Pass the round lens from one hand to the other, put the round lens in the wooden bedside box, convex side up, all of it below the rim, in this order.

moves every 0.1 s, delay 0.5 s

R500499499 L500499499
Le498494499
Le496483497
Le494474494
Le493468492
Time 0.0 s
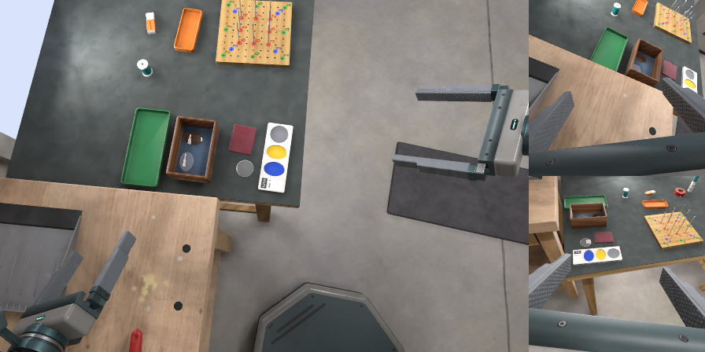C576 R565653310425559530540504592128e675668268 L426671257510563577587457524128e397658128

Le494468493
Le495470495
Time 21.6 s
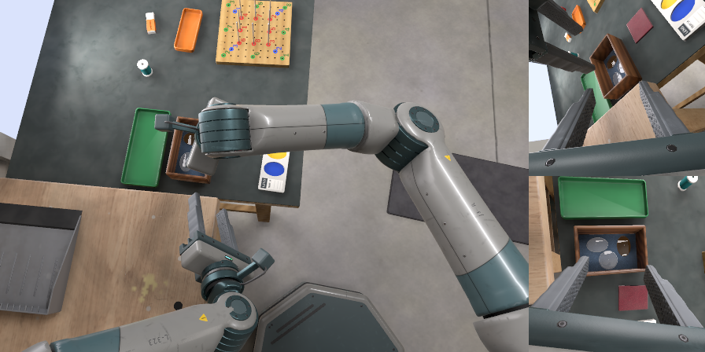C576 R465685313468591526532485594080e566653304 L472683278476562575567567467064e428587205

hold
hold
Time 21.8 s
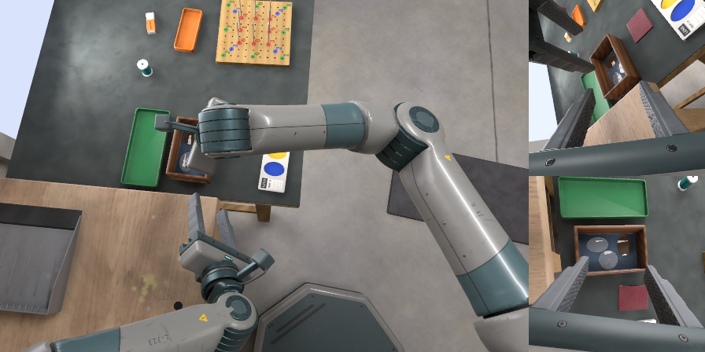C576 R465685313468591526532485594080e566653304 L472683278476562575567567467064e428587205

hold
hold
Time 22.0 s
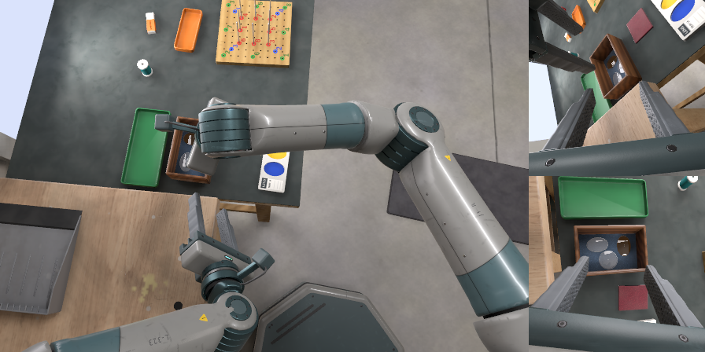C576 R465685313468591526532485594080e566653304 L472683278476562575567567467064e428587205

hold
hold
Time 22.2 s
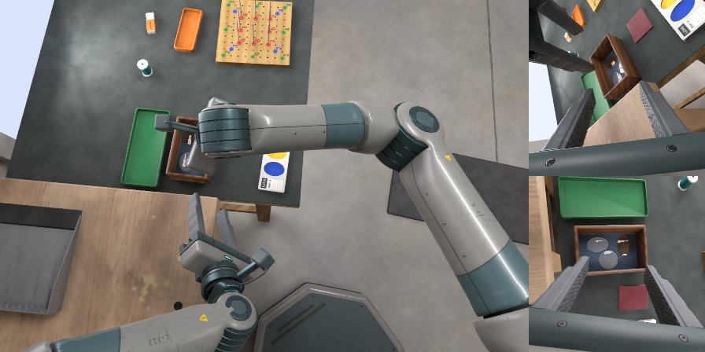C576 R465685313468591525532485594080e566653304 L472683278476562575567567467064e428587205

done
